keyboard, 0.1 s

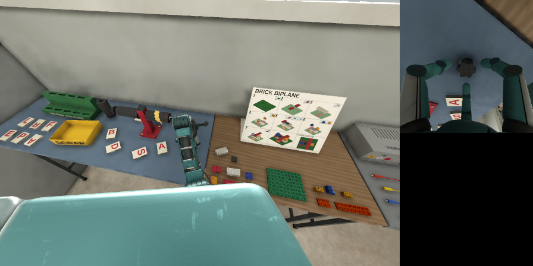R -58 611 415, -2 100 -1, -20 -1 -98, 65, tips 0 -42 152, 35 20 152, -35 20 152. Base. Head 86 52. Camera 653, 0 79 62, 100 0 0

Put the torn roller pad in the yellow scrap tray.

> r6 w1 z32 thumb 0 -4 0 index 3 2 0 middle -3 2 0
